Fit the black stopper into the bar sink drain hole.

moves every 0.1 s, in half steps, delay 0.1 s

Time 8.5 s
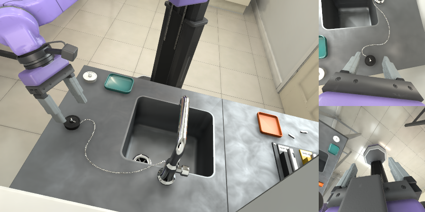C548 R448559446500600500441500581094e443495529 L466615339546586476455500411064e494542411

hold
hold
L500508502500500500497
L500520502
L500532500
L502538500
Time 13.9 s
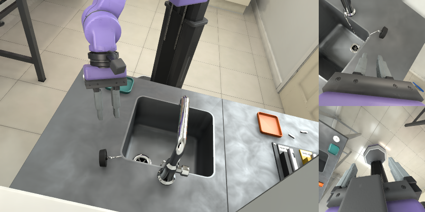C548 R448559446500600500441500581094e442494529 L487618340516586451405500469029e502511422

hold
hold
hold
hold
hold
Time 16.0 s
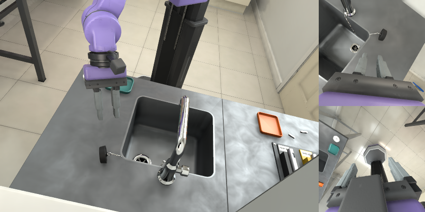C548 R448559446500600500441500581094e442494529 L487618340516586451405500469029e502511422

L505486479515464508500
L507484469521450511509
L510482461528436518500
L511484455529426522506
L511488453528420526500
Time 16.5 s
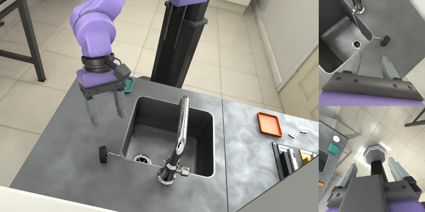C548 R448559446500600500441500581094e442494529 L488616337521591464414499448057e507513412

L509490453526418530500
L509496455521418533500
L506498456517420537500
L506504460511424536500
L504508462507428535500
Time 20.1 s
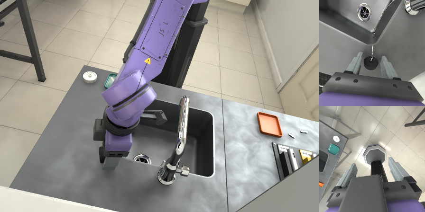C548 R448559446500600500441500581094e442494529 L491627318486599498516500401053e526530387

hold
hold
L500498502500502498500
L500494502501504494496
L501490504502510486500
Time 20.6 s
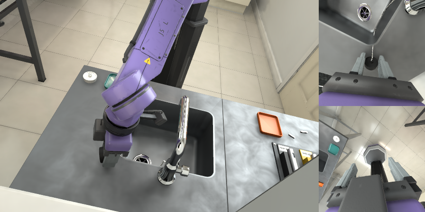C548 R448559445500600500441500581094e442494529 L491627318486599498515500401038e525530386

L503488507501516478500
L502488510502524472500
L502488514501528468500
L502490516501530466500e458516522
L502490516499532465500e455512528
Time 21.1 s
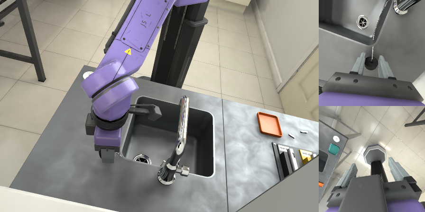C548 R448559445500600500441500581094e442494529 L491624320504600500500500400038e521532388

L502492516497532465500
L502492516495532465500
L502494516493532465500
L501494518491532466500
L502494516489532466500
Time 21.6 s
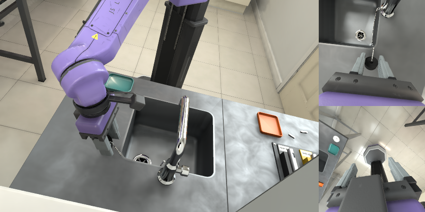C548 R448559445500600500441500581094e442494529 L492623323529595493476500403038e511535394

L502494516489532466500
L502496516487532468500
L500498516487532468500
L500498516484532469500
L500500516482532469500
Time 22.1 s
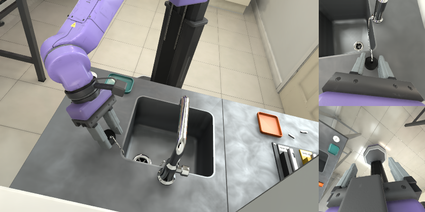C548 R448559445500600500441500581094e442494529 L492622327548584475453500412038e502534404

L500502516482532471500
L498502514481528475500
L498504512483526479500
L501506510485522482500
L501508508486518484500e481514536
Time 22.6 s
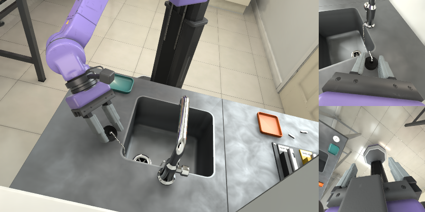C548 R448559446500600500441500581094e442494529 L492622330555569453435500424038e493536416

L499508506488514488500e486512524
L499510504491512491500e494506515
L499512504495508495500e495508507
L500512502496504497500e500504502
hold
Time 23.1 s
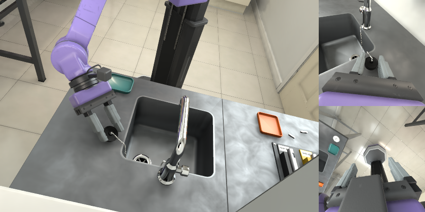C548 R448559446500600500441500581094e443495529 L492625331555561443428500431038e490538421

hold
L500504500502500500500
hold
hold
L500508500
L500510500500500500510
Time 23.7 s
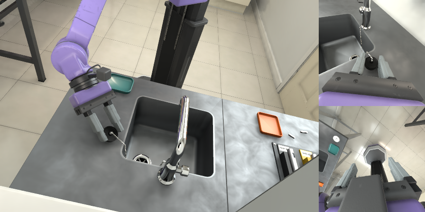C548 R448559446500600500441500581094e442495529 L492625331555560442427500431038e490539421

Le505498493
hold
hold
L502500502502500502504
L499500504511500510500
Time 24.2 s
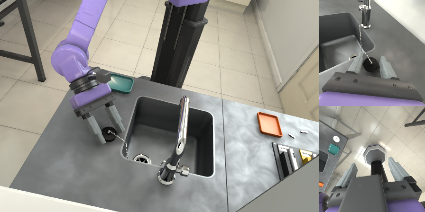C548 R448559445500600500441500581094e443495529 L492626331555560442427500431052e490539420

L499500504519500519504
L497500504528500526500
L497500506532500531500
L495500507534500531500
L495500507530500529500
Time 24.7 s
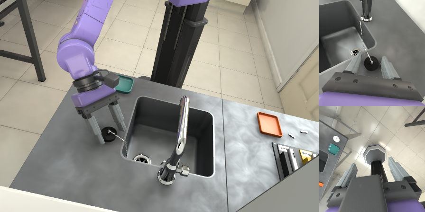C548 R448559445500600500441500581094e442495529 L491626332546574451427500432056e495530415

L495500505521500519500
hold
hold
L500500500
hold
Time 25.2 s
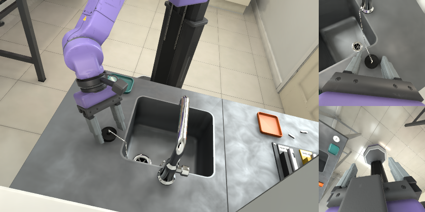C548 R448559445500600500441500581094e442495529 L490626333535586463427500432056e503524408

hold
hold
hold
L498502500500500500496
L498504498500500500493
hold
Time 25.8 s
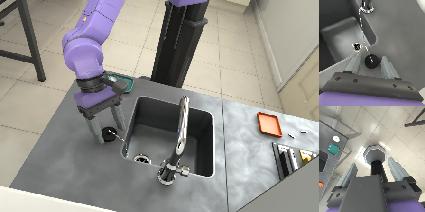C548 R448559446500600500441500581094e443495529 L490626332535586463427500432052e503524408

hold
hold
L500500500500500500485
hold
hold
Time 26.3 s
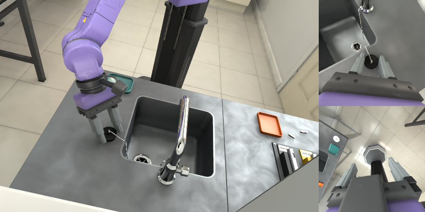C548 R448559445500600500441500581094e443495529 L490627332535586463427500432041e503524407

hold
L500494500
L502486500500504500495
L508478499500510500500
L517476496500518500500
L527476494498526500500
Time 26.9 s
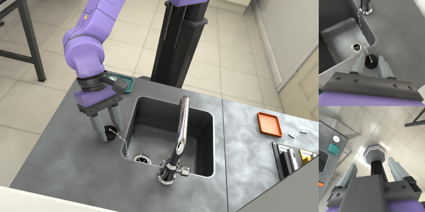C548 R448559445500600500441500581094e443495529 L491625332534586462425500434038e503523408

L536480491500534500500
L540484492500540500500
L544490492500544500500
L544494492500542500500
L541498494500538500500
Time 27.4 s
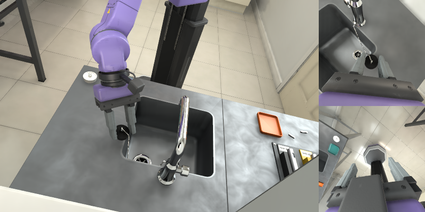C548 R448559446500600500441500581094e443495529 L499621330522586453410500457038e509514409

L533500495500530500500
L525502496500520500500
L517502496500512500500
hold
hold
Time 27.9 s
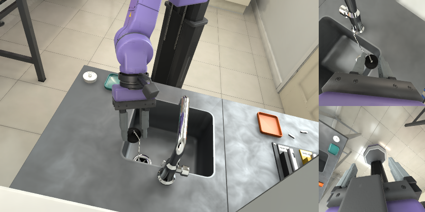C548 R448559445500600500441500581094e443495529 L505621329513586450403500475038e513509408

hold
hold
hold
hold
hold
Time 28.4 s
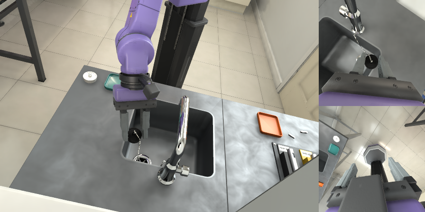C548 R448559446500600500441500581094e443495529 L505621329513586450403500475038e514509408

hold
L510502498500502500500
L523510493498506500500
L540530490496510499500
L548550489494516499500
L538570491492522499500
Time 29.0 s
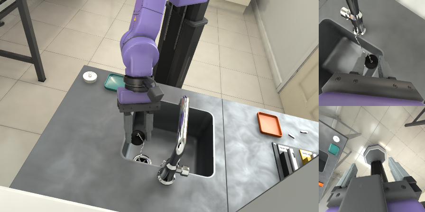C548 R448559446500600500441500581094e443495529 L508622328512586450403500477038e513510407

L523582495490528499500
L518582503484532498500e399624540
L519576505480534499500
L519576505480530501500
L514582502484526502500
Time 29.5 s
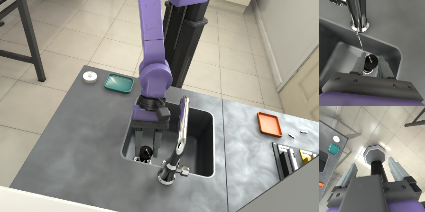C548 R448559445500600500441500581094e443495529 L515640327502581441400500498038e497531411

L504588503496526501500
L495584503506530499500
L490566511512534498500
L489546519515534496500
L490526525515530496500
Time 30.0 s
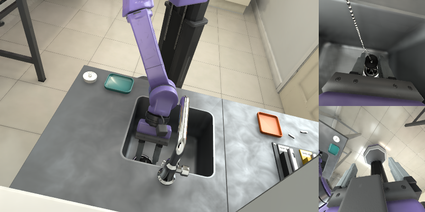C548 R448559445500600500441500581094e442495529 L516657328488579440402500519038e493554412

L492516525513526496500
L495510521510522498500
L497508518508518499500
L498506514506514499500
L499504510504510499500
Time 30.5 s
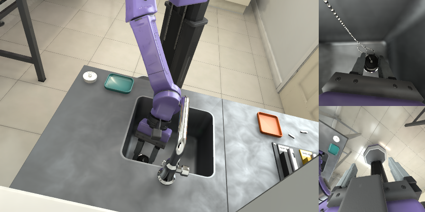C548 R448559446500600500441500581094e442495529 L515661332480584450407500537038e495554409

hold
hold
hold
L498502500
L498506500
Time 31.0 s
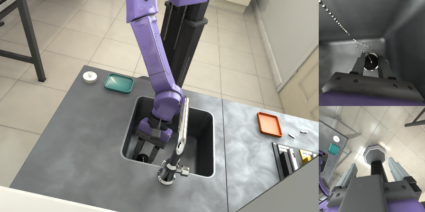C548 R448559446500600500441500581094e442495529 L514662334478586453409500542038e495554409

L498510500
L500512500
L500512500
L500512500
L500510500
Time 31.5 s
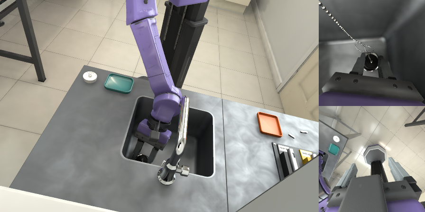C548 R448559446500600500441500581094e442495529 L514664334478586453409500542038e495556408

L500508500500500500510
hold
L500504500
hold
L500502500
L500494498
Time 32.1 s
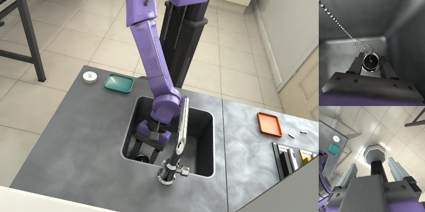C548 R448559446500600500441500581094e442494529 L514665334478586453409500542048e496557408

L498486498
L499482496
L496484497
L498490498
hold
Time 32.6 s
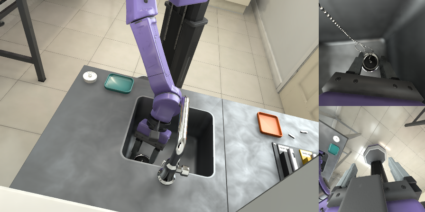C548 R448559446500600500441500581094e442495529 L514663333478586453409500542048e495555408

hold
L500500500500500500484
hold
hold
hold
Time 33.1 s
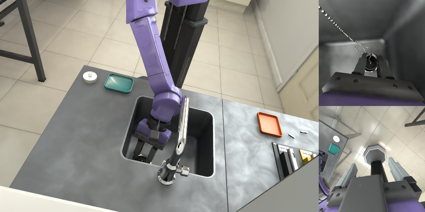C548 R448559446500600500441500581094e442495529 L514663333478586453409500542032e495555408

hold
L500506500
L502514500
L502520500
L500522500
L500528500
L500532500
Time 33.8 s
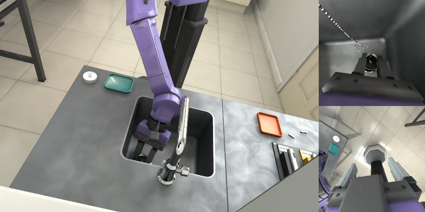C548 R448559446500600500441500581094e442494529 L514664333478585453409500542032e496557408

L500534500
hold
hold
L500522500
L500508500
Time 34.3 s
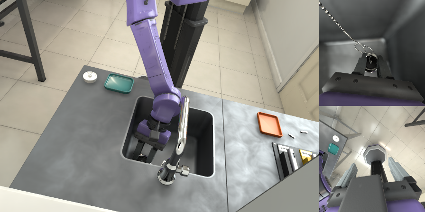C548 R448559447500600500441500581094e442494529 L514664333478585452409500542032e496558408

L502484502504500499500
L504456511502498498518
L511428532500496500500e484432524
L516414555500496500500e483418534
L511406560502498500500e496394528
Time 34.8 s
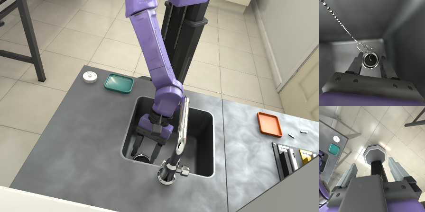C548 R448559445500600500441500581094e443495529 L515657336479586453409500541050e494551410

L502402553504504499500e508380525
L497396548e525364524
L503398551e536364528
L515398551500502500500e546372529
L528404545498500502500e555382526
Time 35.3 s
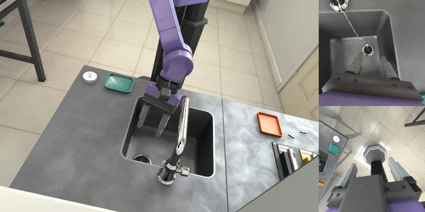C548 R448559445500600500441500581094e443495529 L516635348479586454409500542050e496526417

L534416531e564396518
L534430519500500502540e561416513
L527450510502502500540e547440511
L519466507502502500526e531462511
L509482505e517480507
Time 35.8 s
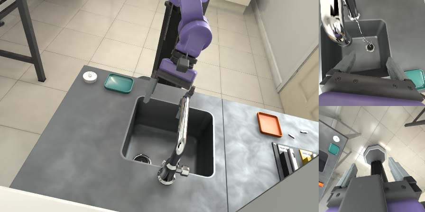C548 R448559446500600500441500581094e442495529 L522619353478585453409500542090e507505422

L502492502500500500500e508490503
L500498500e502498500
hold
hold
hold
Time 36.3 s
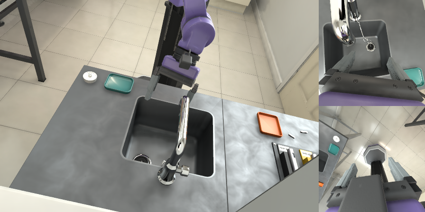C548 R448559446500600500441500581094e443495529 L523617354478586453409500542094e510502422

hold
hold
hold
hold
hold
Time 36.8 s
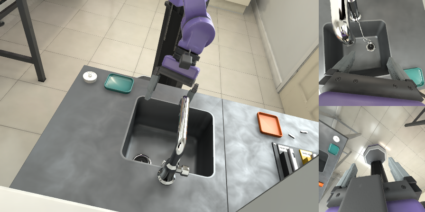C548 R448559446500600500441500581094e443495529 L523617354478586453409500542094e510502423

done
